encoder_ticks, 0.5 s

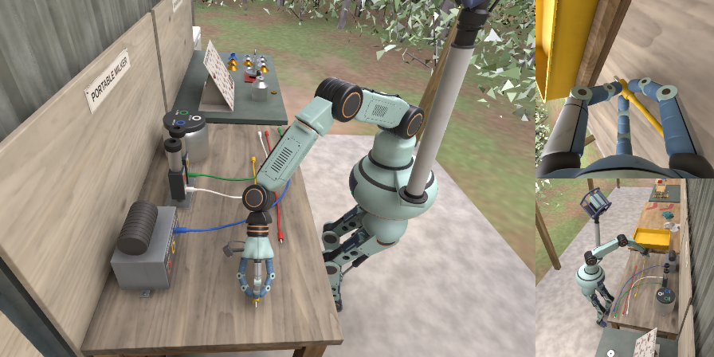R joints -47 58 75 66 35 68, 347 623 864, -17 68 -71, 18 -69 -70, 13, tips 0 -13 145, 14 6 145, -14 6 146. Torso joints 288. Base. Camera 291 1057 1607, 10 -77 -63, -98 -20 8
1512,2706,2900,2799,2444,2818,13,0,-13,145,14,6,145,-14,6,146,288,0,0,2048

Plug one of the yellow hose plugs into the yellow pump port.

1492,2605,3016,2852,2254,2913,0,0,-4,140,-5,-1,134,5,-1,135,288,0,0,2048
